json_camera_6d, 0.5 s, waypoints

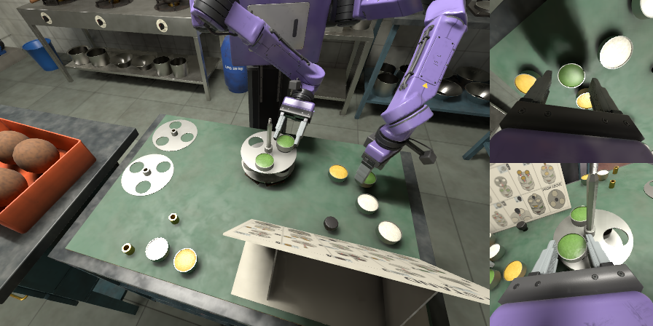R 127 -74 694, -36 93 -9, -90 -32 31, 54. L 364 23 663, 5 63 78, -83 46 -32, 72. Camera 613, -5 -63 -78
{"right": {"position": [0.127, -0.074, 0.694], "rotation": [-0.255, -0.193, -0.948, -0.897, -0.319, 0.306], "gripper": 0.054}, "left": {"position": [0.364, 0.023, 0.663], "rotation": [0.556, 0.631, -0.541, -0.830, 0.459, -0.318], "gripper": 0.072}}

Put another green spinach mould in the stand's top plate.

{"right": {"position": [0.127, -0.068, 0.702], "rotation": [-0.260, -0.184, -0.948, -0.896, -0.319, 0.308], "gripper": 0.066}, "left": {"position": [0.365, 0.042, 0.685], "rotation": [0.557, 0.630, -0.541, -0.829, 0.461, -0.316], "gripper": 0.072}}
